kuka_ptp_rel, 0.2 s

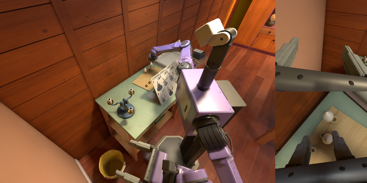R joints 64 112 87 80 69 52 47, 260 -816 143, 14 -43 -89, -99 -15 -9, 47. L joints 145 120 77 138 80 55 -17, 432 363 546, 94 -34 -7, -35 -93 -13, 94. Torso joints 835. Base. Camera 380 496 1001, 3 -69 -72, -100 -1 -4

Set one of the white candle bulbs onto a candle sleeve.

R: PTP_REL {A1 1.81, A2 -4.82, A3 -4.78, A4 -10.02, A5 5.20, A6 -5.47, A7 -7.80}
L: PTP_REL {A1 0.01, A2 0.08, A3 0.01, A4 -0.01, A5 0.07, A6 0.02, A7 -0.11}
